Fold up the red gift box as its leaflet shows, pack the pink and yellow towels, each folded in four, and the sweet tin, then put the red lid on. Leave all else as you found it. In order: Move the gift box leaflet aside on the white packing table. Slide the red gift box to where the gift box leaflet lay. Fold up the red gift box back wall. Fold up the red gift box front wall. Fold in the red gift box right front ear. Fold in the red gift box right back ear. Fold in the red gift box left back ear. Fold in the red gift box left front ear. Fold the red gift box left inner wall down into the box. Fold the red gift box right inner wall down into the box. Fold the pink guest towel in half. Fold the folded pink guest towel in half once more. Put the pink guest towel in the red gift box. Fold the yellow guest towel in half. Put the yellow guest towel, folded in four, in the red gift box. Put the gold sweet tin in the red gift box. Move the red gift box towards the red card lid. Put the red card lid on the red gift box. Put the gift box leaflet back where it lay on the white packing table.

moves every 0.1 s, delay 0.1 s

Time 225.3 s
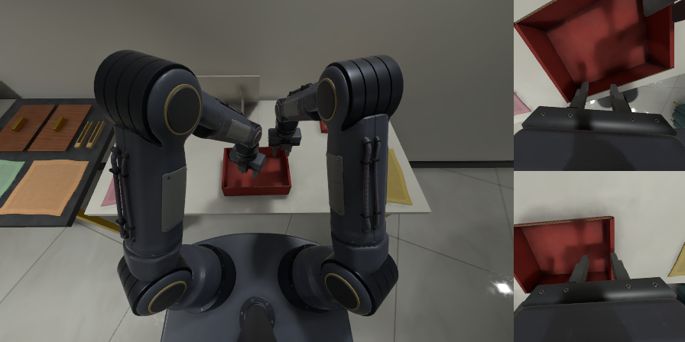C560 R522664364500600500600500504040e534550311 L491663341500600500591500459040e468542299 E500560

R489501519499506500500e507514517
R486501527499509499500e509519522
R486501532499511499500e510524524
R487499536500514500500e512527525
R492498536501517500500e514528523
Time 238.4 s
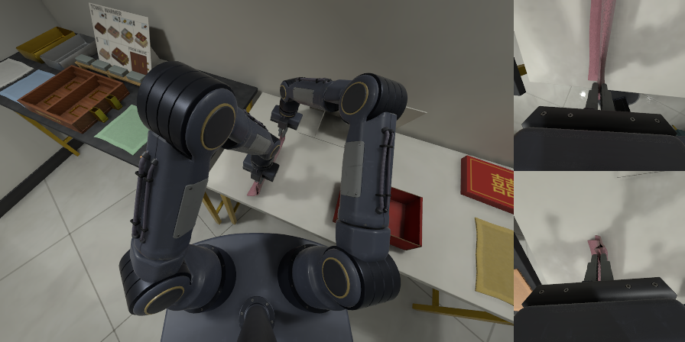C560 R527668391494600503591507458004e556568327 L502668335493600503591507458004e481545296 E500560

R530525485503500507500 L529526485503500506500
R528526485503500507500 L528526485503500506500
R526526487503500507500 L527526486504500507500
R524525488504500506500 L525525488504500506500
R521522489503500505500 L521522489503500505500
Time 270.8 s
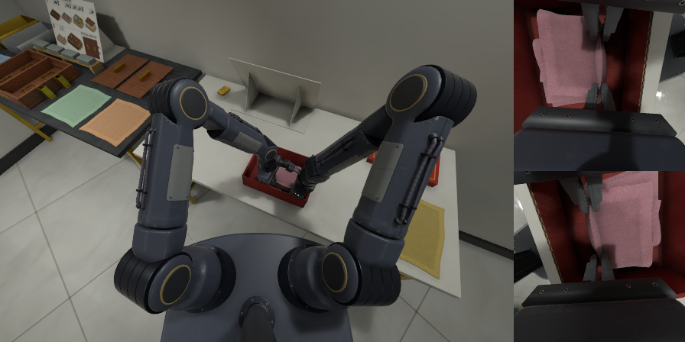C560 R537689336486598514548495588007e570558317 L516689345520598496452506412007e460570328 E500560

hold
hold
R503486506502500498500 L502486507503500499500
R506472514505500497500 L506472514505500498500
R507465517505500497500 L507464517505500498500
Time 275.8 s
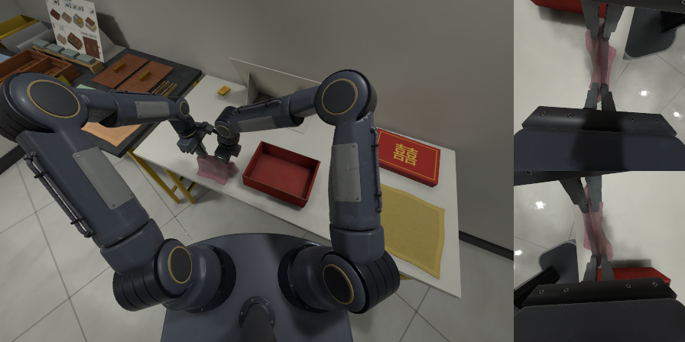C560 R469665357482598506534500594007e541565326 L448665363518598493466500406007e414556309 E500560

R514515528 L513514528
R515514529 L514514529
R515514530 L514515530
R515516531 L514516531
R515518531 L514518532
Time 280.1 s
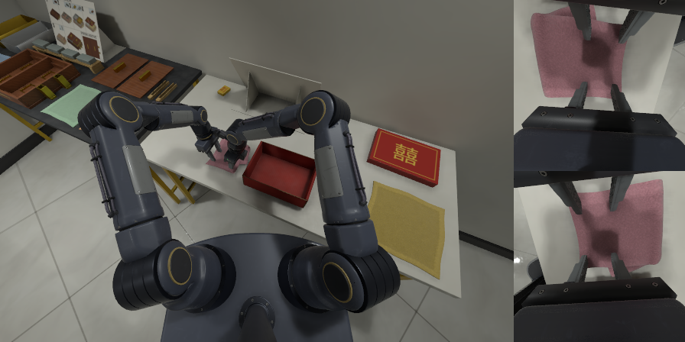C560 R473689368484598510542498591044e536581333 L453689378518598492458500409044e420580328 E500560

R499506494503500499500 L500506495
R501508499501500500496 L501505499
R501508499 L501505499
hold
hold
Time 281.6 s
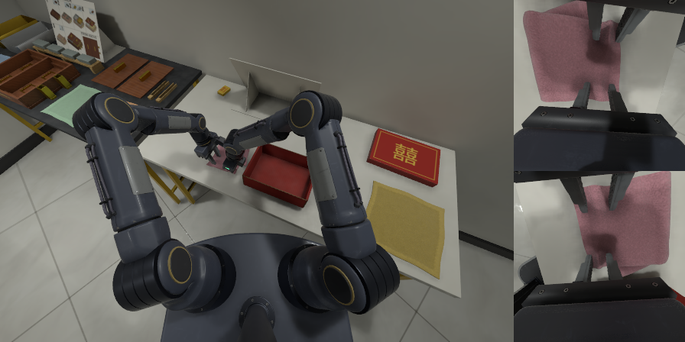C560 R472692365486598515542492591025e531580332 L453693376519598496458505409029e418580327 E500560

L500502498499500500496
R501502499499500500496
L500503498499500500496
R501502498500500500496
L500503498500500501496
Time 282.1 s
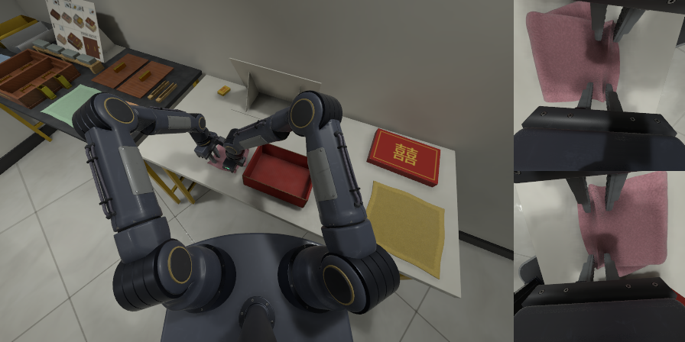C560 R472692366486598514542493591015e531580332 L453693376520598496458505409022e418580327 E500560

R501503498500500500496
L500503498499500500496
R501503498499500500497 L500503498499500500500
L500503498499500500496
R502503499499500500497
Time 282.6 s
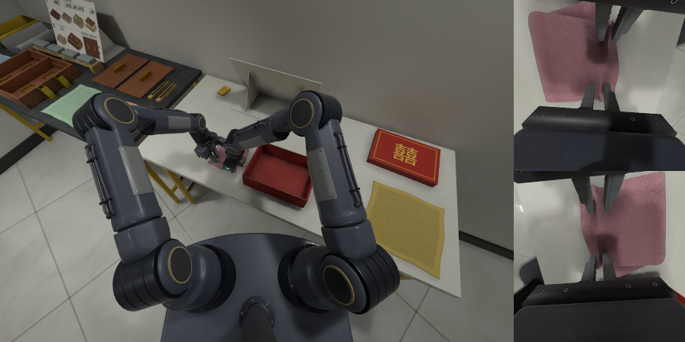C560 R472692366486598515542492591011e531580332 L453692376520598496458505409013e418580327 E500560

L500503498500500501497
hold
L500503498499500500497
R501503499500501500497 L500503497499500500500
R502503499500501500506 L499503497499500500497
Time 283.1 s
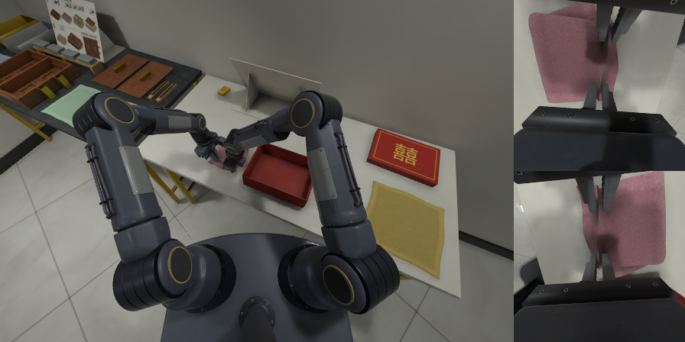C560 R472692366485598515542493591008e531580332 L453692376520598496458505409009e418580327 E500560

R502502498500500500506
hold
R502503499499500499500 L500503498
hold
hold
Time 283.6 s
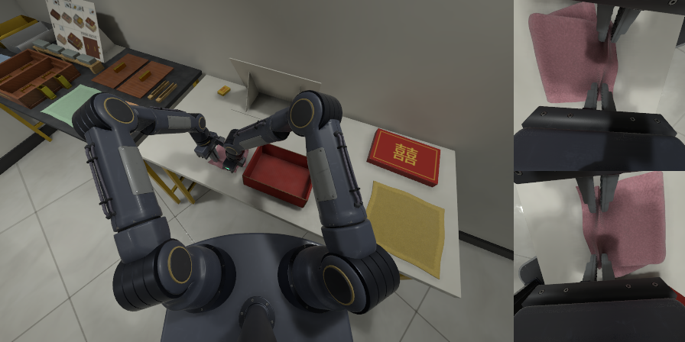C560 R472692366485598515542493590008e531580332 L453692376520598496458505409007e418580327 E500560

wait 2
R502499499498500501505 L499500498499500501500
R502495499496500502500 L500496498498500502500
R502493500495500502500 L500493499497500502497
R502490500496500502500 L500490500497500502500
R502484501497500501500 L501484502
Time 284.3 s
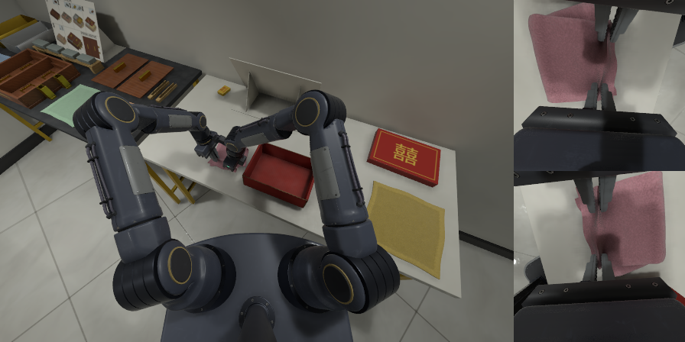C560 R472691365484598511542497591008e534581333 L453691376518598494458502409007e419579327 E500560

R503478503 L502478504
R504475505e512493499 L503474505
R504475505 L503474505
R505475505 L503475505
R504476504 L502476504
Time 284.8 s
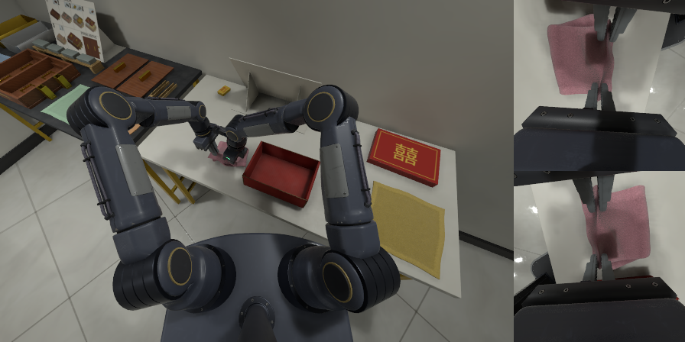C560 R473681367483598508542500591008e540577332 L454681378517598492458500409006e420574325 E500560

R503485503 L502484503
hold
R501500499
hold
hold
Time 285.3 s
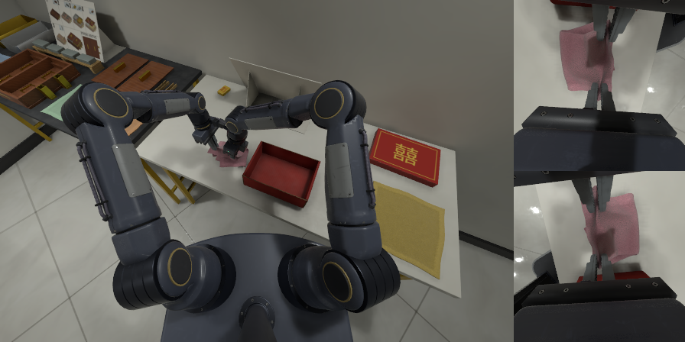C560 R474675369483598508542500591008e541574331 L454675379517598492458500409006e421572324 E500560

R502486501 L501486501
R503473504 L502474504
R504465506 L503466505
R505466505 L503467505
R505466506 L503467505
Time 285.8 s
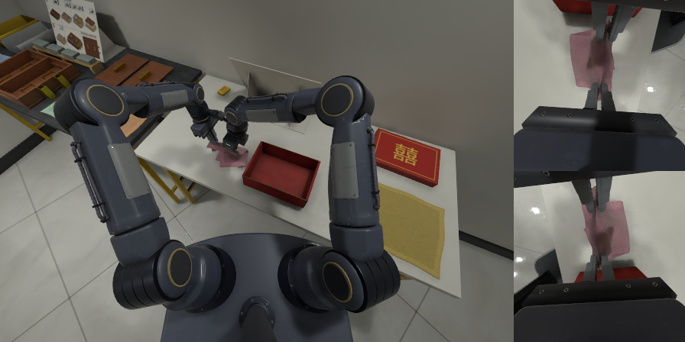C560 R475664371483598508542500591008e543571329 L455665381517598492458501409006e421568322 E500560

R504466504 L503467504
R502463498 L501464498
R500460491 L499462491
R499459487 L498459486
R499460485 L497460484
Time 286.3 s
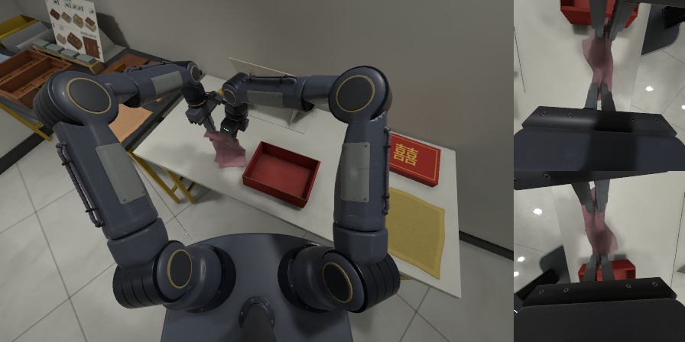C560 R476646371483598508542500591008e546563324 L456647380518598493458501409006e422561317 E500560

R497465479e506484487 L496465479
R497470473 L496471472
R497473468 L495472467
R497475469 L495475468
R498484479 L497484479
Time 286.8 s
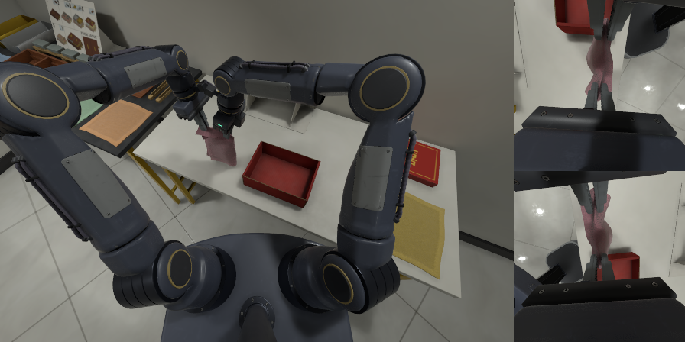C560 R474630359483598508542500591008e549553316 L454631368518598493458501409006e419549304 E500560

L499494491
hold
R501500500 L500500500
hold
hold
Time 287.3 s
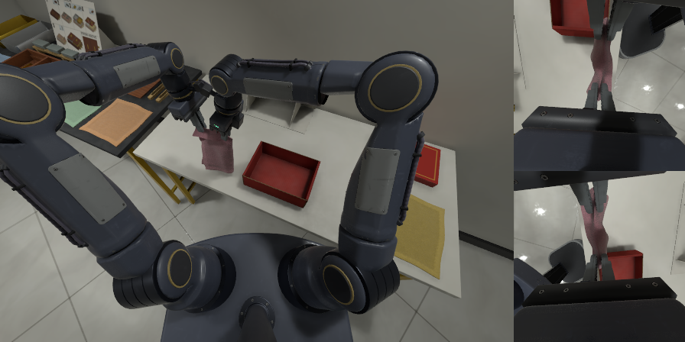C560 R473627355483598508542500591008e550550313 L453628365518598492458500409006e418546298 E500560

hold
hold
hold
hold
hold
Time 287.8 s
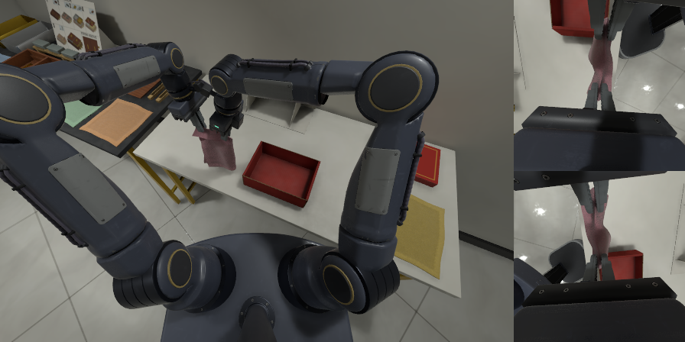C560 R473627355483598508542500591008e550550314 L453628365518598492458500409006e418546299 E500560

hold
hold
hold
hold
hold
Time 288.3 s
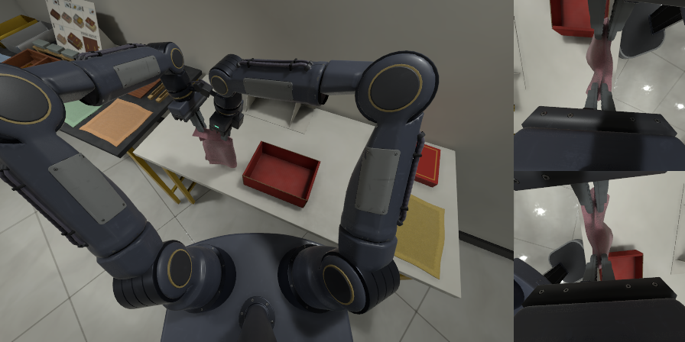C560 R473627355483598508542500591008e550550314 L453628365518598492458500409006e418546299 E500560

hold
hold
hold
hold
hold
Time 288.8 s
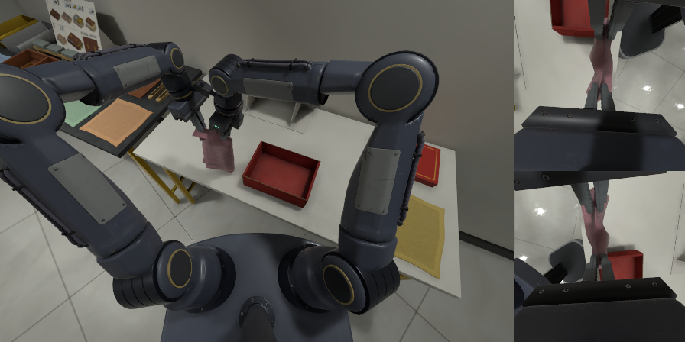C560 R473627355483598508542500591008e550550314 L453628365518598492458500409006e418546299 E500560

hold
hold
hold
hold
hold
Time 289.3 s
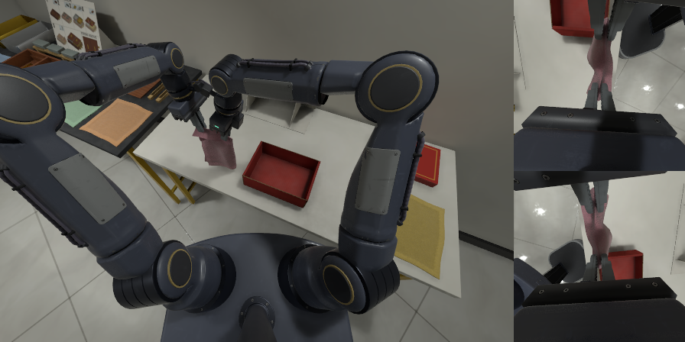C560 R473627355483598508542500591008e550550314 L453628365518598492458500409006e418546299 E500560

hold
hold
hold
hold
hold
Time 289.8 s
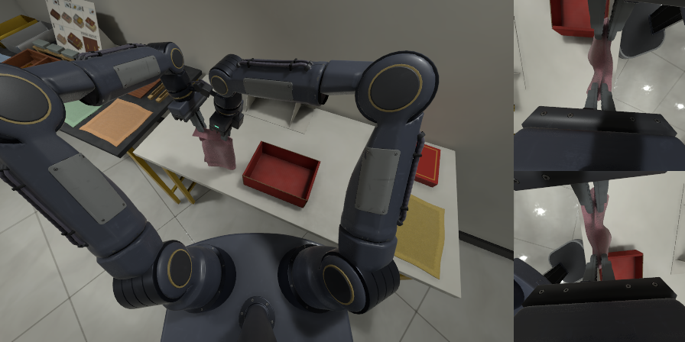C560 R473627355483598508542500591008e550550314 L453628365518598492458500409006e418546299 E500560

hold
hold
hold
hold
hold
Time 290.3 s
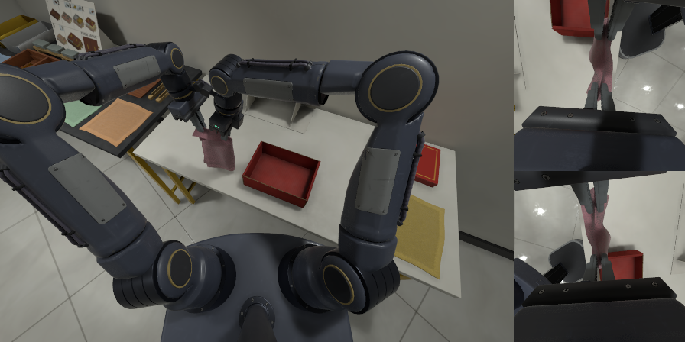C560 R473627355483598508542500591008e550550314 L453628365518598492458500409006e418546299 E500560

R507499482 L506498481
R514498463 L513497463
R518496452 L517496452
R520496454 L519497454
R528499463 L527499463
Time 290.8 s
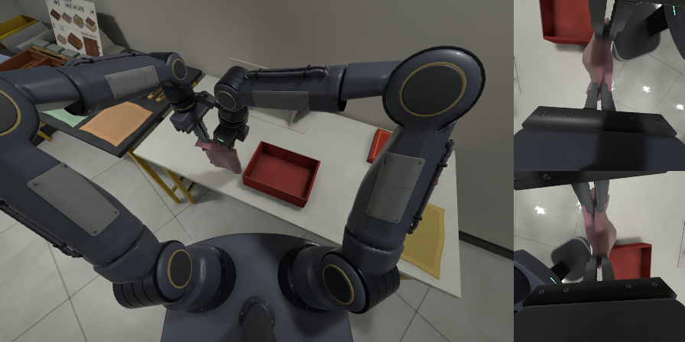C560 R478626342483598509542499591008e555545307 L458627351517598493458501409006e418541291 E500560

R538500473 L537500472
R545500478 L544500477
R547499478 L546500478
R546499477 L545499477
R544500478 L544500478
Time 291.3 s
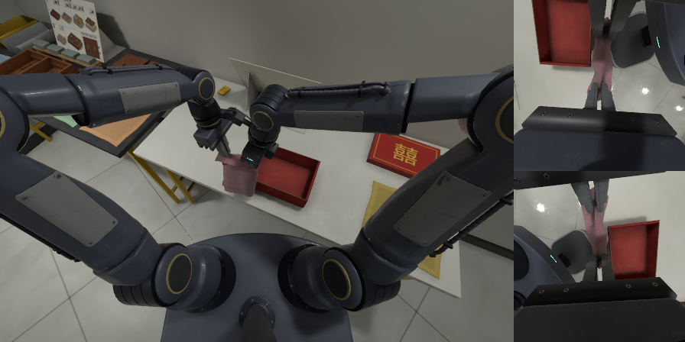C560 R498626328482598508542500591008e569537291 L477627338517598492458500409006e422538286 E500560

R543501480 L542501480
R541501482 L540502481
R539501483 L539501483
R537501484 L537501483
R538501484 L538502483
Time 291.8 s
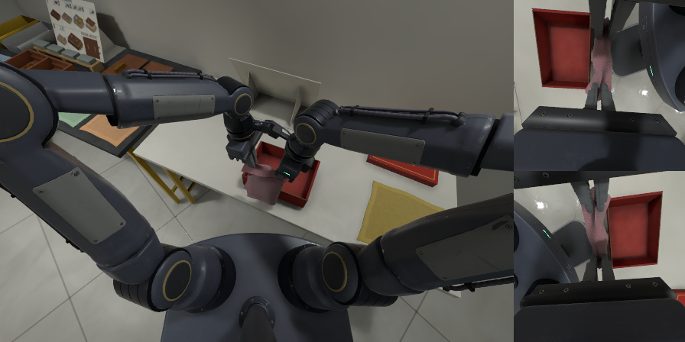C560 R518626320482598508542500591008e578533268 L498628329517598492458500409006e430537291 E500560

R537502487 L536503486
R532508504 L531509503
R527516522 L525517520
R519521530 L517522528
R513522526 L512523525e519514523
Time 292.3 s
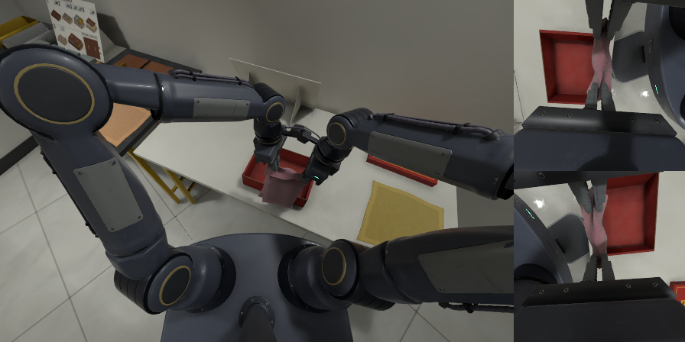C560 R534631322482598508542501591008e579533258 L514632331517598492458500409006e440540300 E500560

R510521522 L509522522e517514520
R509520520 L508521521
R509521522 L508522522
R509522523 L508523522
R510522523e510514532 L508523522
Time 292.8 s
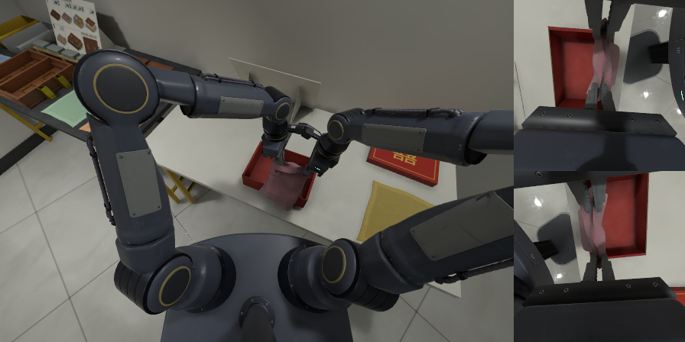C560 R540642333482598507542501591008e582536274 L519643342517598492458500409006e449548311 E500560

R510521523 L508523521500500500500
R510521523499500501500 L508523521498500501500
R509520523497500501500 L508521522497500502500
R509519522496500501500 L508520522496500502500
R510520524496500502500 L508522523496500502500
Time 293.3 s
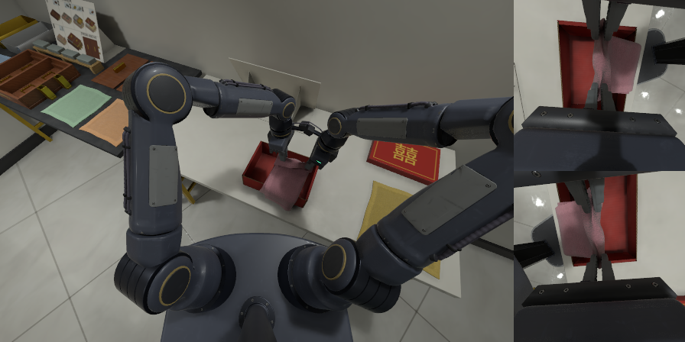C560 R545653345481598505542504591008e586544290 L524654353516598489458497409006e456558320 E500560

R513525530494501503500 L511526528494500503500
R515529535493501503505 L514529534493500504500
R515527536495500502500 L514528535495500503500
R513521531 L511523530
R508511519 L505513517
